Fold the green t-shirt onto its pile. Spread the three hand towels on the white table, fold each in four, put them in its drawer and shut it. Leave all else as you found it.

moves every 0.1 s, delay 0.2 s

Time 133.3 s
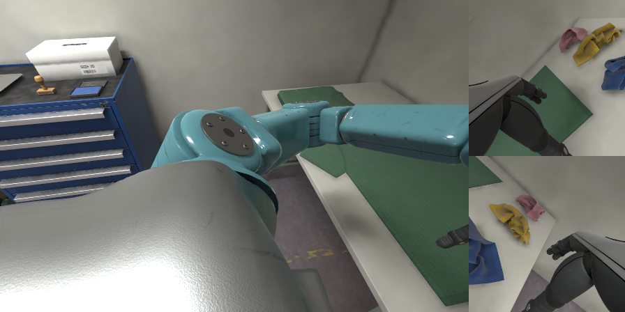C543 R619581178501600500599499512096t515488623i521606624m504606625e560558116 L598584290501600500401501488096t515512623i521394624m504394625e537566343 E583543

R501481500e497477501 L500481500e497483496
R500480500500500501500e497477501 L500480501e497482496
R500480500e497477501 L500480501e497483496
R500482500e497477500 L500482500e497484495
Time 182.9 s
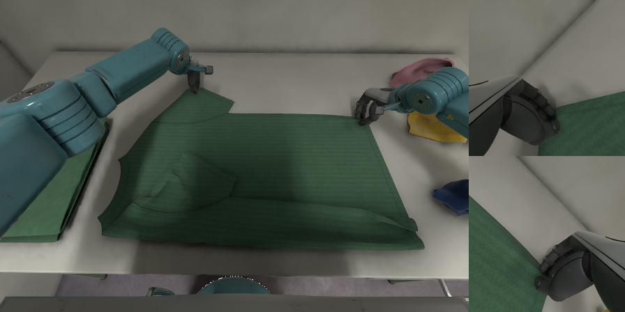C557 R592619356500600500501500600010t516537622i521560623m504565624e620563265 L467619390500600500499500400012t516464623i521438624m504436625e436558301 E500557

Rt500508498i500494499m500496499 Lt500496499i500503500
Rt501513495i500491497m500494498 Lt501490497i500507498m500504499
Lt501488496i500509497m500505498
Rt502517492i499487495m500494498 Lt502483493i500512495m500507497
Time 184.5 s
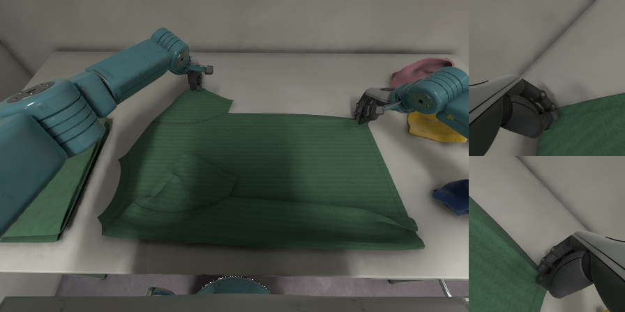C557 R592619356500600500501500600000t517542622i523556624m504556624e620563265 L467619390500600500499500400000t516444617i524455620m504449622e436558301 E500557

Li499510495
Rm501492496 Lm501506497
Ri497481492 Li497508496m500507497
hold
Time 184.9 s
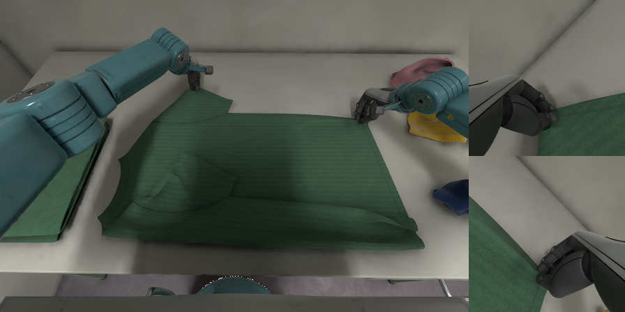C557 R592619356500600500501500600000t517542622i523556624m504556624e620563265 L467619390500600500499500400000t514443616i522455621m504449623e436558301 E500557

Rm500491496 L500498500i498509495
Ri497481491 L500494499t506490495i500509496
Rt502526487 L500491499
Ri498480491m501491496 L500490499
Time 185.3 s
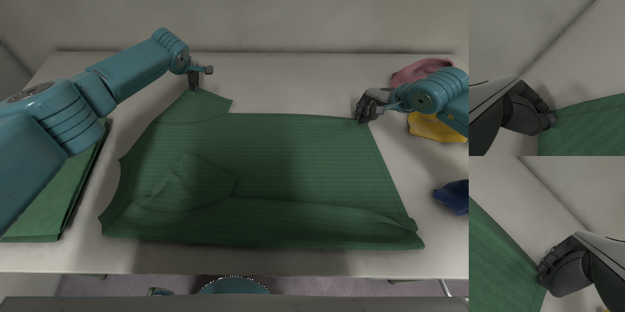C557 R592619356500600500501500600000t517542622i523556625m504556624e620563265 L467619390500600500499500400000t512443616i519455620m503449623e436558301 E500557

L501492499t504493496i499507496m501505497
Lt502504502i499500500m501500500
L501499499t501519506i499490503m501493501
L501500498t500525507i499484504m500490502
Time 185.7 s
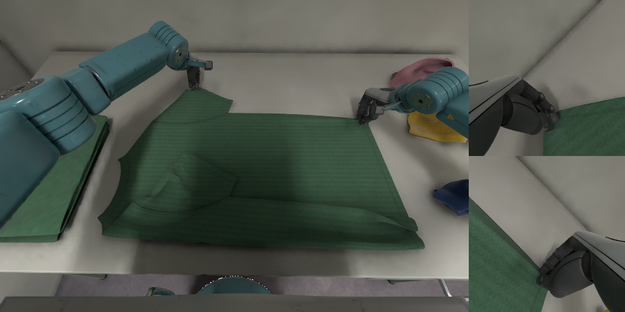C557 R592619356500600500501500600000t514542622i518556625m504555624e620563265 L467615390500600500499500400000t514442617i522455621m503450623e434557301 E500557

L501500497t500523507i501488504
Lt500527507i502484505m500489502
L501499498t499526507i503485505
L501499498t499530507i502482505m500488503
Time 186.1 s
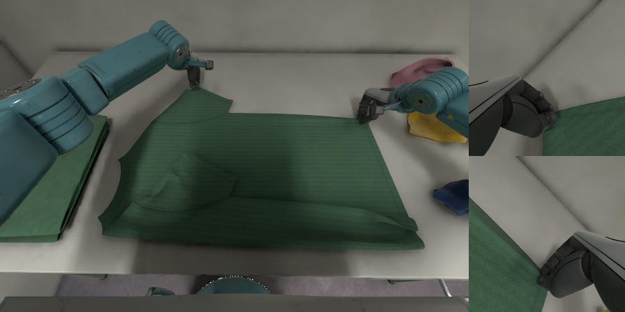C557 R592619356500600500501500600000t514541622i516556625m504555624e620563265 L468615389500600500499500400000t514444616i522452622m504447623e433557301 E500557

L501500498t499526507i503484505m500490503
L501500497t499526505i501483504m500488502
L501500497t500508501i499495500m500496500
L501500498t501509501i499493499m500493500
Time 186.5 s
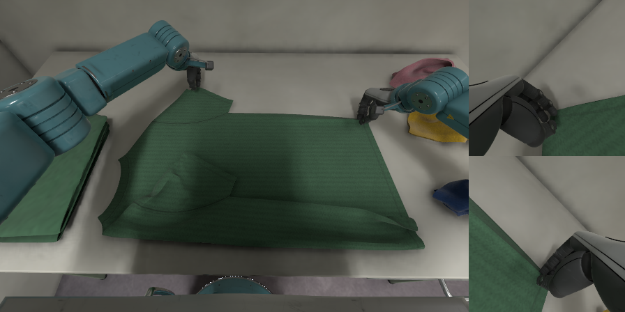C557 R592619356500600500501500600000t514541622i516556625m504555624e620563265 L468614388500600500499500400015t513466621i524437627m504437625e432557300 E500557

Lt501503501i499497499m500497500
L500500499t501507501i499493499m501493500
L500500499t501503501i499497500m501497500
Lt501508501i499492500m500492500
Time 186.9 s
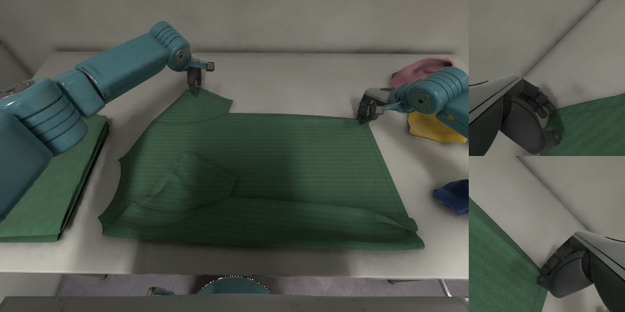C557 R592619356500600500501500600000t514541622i516556625m504555624e620563265 L468614387500600500499500400032t513477622i523430627m504430625e431557300 E500557

Lt501507501m500493500
L501500500t501505501i499495499
Lm500498500
hold
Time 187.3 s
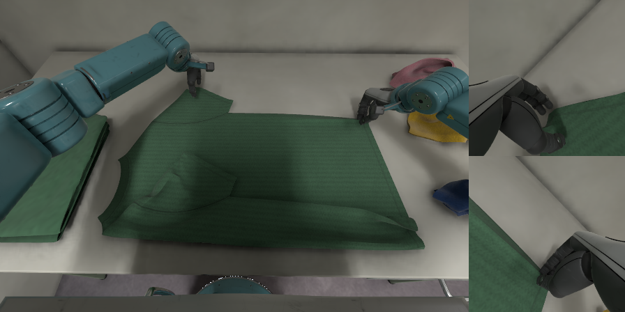C557 R592619356500600500501500600000t514541622i516556625m504555624e620563265 L468614387500600500499500400045t514483624i522423626m504423625e430558300 E500557

hold
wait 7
L500502499
L500504497
L500506496
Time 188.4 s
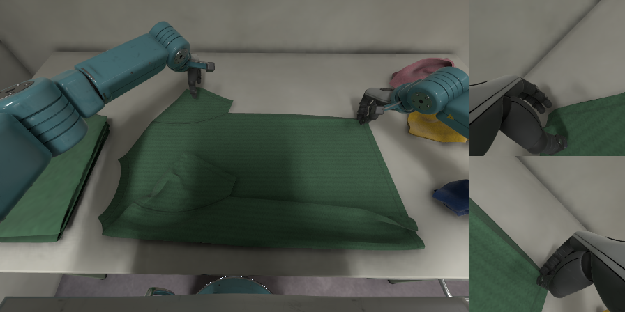C557 R592619356500600500501500600000t514541622i517556625m504555624e620563265 L468614387500600500499500400052t515487625i521420625m504420625e430558300 E500557

L500507496
L501508496
L501507496
L500506497
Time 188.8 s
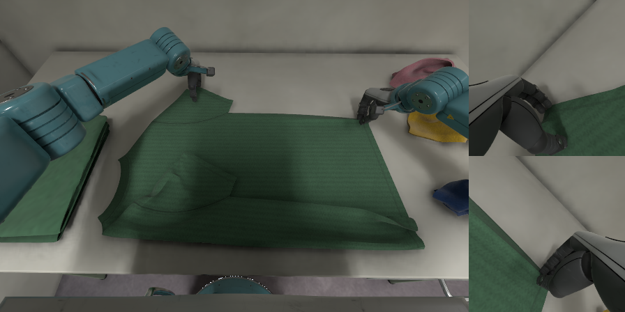C557 R592619356500600500501500600000t514541622i517556625m504555624e620563265 L468617385500600500499500400052t515487625i521420625m504420625e429559300 E500557

L500505498
L500503499
hold
hold
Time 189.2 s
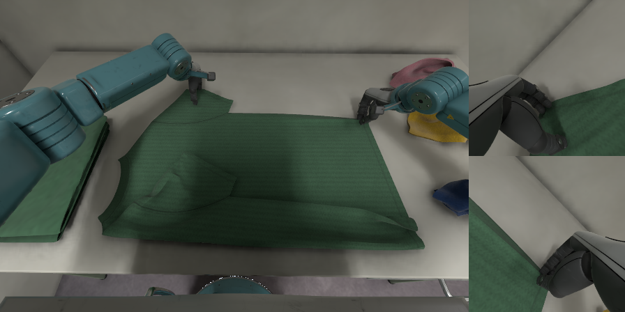C557 R592619356500600500501500600000t514541622i517556625m504555624e620563265 L469619384500600500499500400052t515487625i521419625m504420625e428560299 E500557

Lt500497500i500502500m500501500
Lt500491499i500505500m500502500
Lt501487498i500508499m500504499
Lt501487498i500508499m500505499
Lt501489498i500508499m500506499
Lt500495500i500505500m500504500
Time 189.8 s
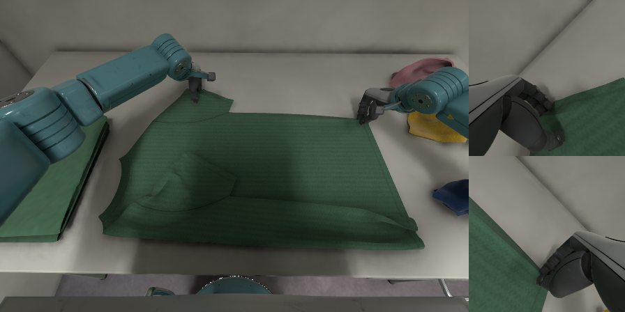C557 R592619356500600500501500600000t514541622i517556625m504555624e620563265 L469619384500600500499500400039t516477623i521425625m504422625e428560299 E500557

Lm500504500
Lt499501501m500502501
Lm500502501
Lt499502501
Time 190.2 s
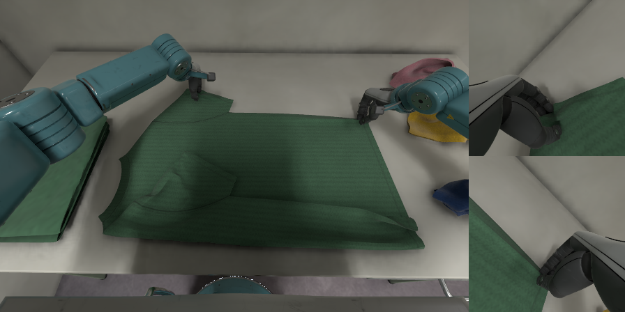C557 R592619356500600500501500600000t514541622i517556625m504555624e620563265 L469619384500600500499500400027t516470623i521430625m504427624e428561299 E500557

Lt500501500i500501500m500502500
Lt500501500
Lt500497500i500503500m500503500
Lt500492498i500506499m500504499
Lt501484496i499510498m500506499
Lt502481494i499512497m500507498
Lt502482493i499512496m500507498
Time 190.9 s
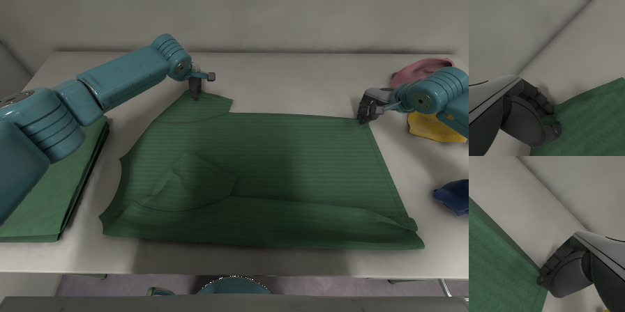C557 R592619356500600500501500600000t514541622i517556625m504555624e620563265 L469619384500600500499500400018t516467623i521435624m504433624e428560299 E500557

Lt501489496i500509498m500506499
hold
Lt501491497m500503500
Lt501488495i500510496m500504499
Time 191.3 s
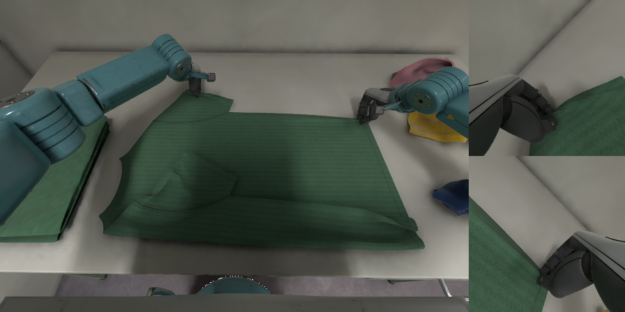C557 R592619356500600500501500600000t514541622i517556625m504555624e620563265 L469619384500600500499500400001t517457620i520442623m504440623e428561299 E500557

Lt501489496i500510497
Lt501486494i499512496m500505499
hold
Lt502480491i499516494m500506498
Lt502479490i500517493m501506498
Lt502478490i500518493
Lt502478489m501506497
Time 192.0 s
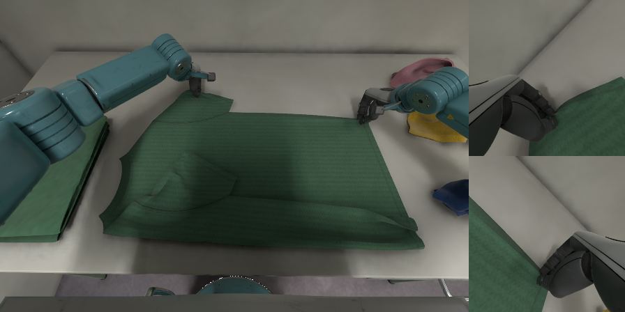C557 R592619356500600500501500600000t514541622i517556625m504555624e620563265 L469619384500600500499500400000t517457621i521442624m504444623e428561299 E500557

Lt502477489i497518492m500507497
Li496518492
hold
Lt503477488i497519492m500508497
Lt503476488
hold
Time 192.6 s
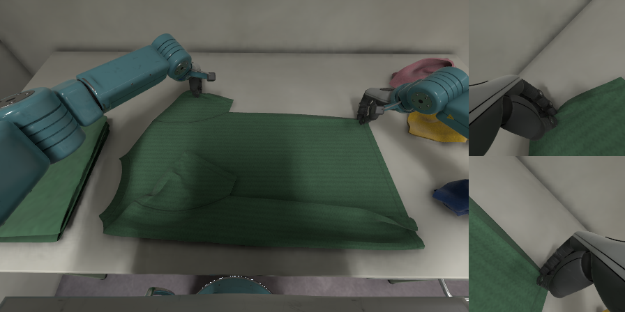C557 R592619356500600500501500600000t514541622i517556625m504555624e620563265 L469619384500600500499500400000t516456622i523443625m504445624e428560299 E500557

Li499520491
hold
Lm501508496
Lt502475487
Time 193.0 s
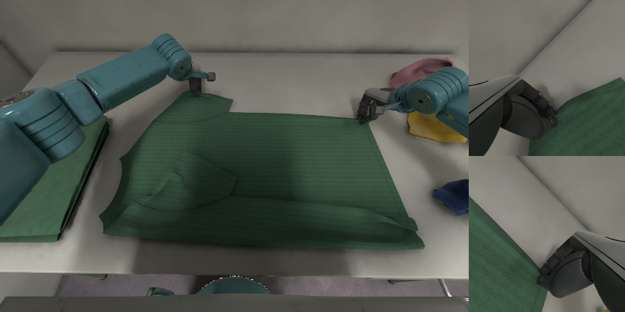C557 R592619356500600500501500600000t514541622i517556625m504555624e620563265 L469619384500600500499500400000t515456622i521444625m504446624e428560299 E500557

hold
R500500500 L500499499
R500498499501500500500 L500495498501500500500
R500496499502500500500 L500490498
R500494498502500500500 L500486497501500500500
